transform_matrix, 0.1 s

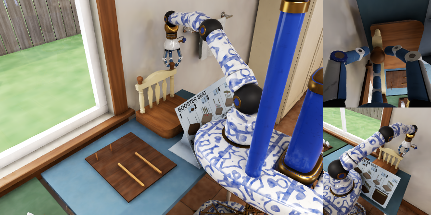R 632 -231 277, 0 -1 -100, -77 63 0, 37, tips 0 -26 146, 23 13 147, -23 13 146. Base. Camera -248 779 867, 58 -60 -55, -73 -68 -3
matrix: -0.633 -0.774 -0.002 0.632 -0.774 0.633 -0.009 -0.231 0.009 -0.004 -1.000 0.277; gripper: 0.037; thumb: 0.000 -0.026 0.146; index: 0.023 0.013 0.147; middle: -0.023 0.013 0.146
base: 0.000 0.000 0.000

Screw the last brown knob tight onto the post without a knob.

matrix: -0.639 -0.769 -0.003 0.632 -0.769 0.639 -0.009 -0.231 0.009 -0.004 -1.000 0.278; gripper: 0.034; thumb: 0.000 -0.025 0.146; index: 0.021 0.012 0.147; middle: -0.021 0.012 0.146
